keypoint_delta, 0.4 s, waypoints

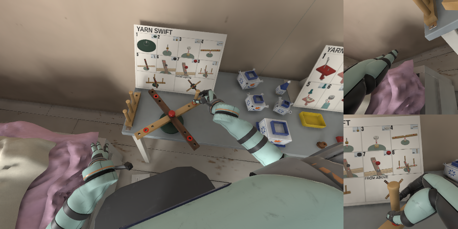R 134 555 405, -62 69 38, 52 0 85, 14, tips 13 21 105, 13 58 106, 5 37 62. L -238 619 130, -11 99 -9, 57 -1 -82, 25, tips 47 -87 63, 23 -121 81, 4 -129 85. Base. Camera 671, 3 87 49, 100 -4 0

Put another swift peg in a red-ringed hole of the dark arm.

R513467463497501493501501501t500498500i500501500m500500500 L500500500498500504503500496t500500500m500500500 B500500500
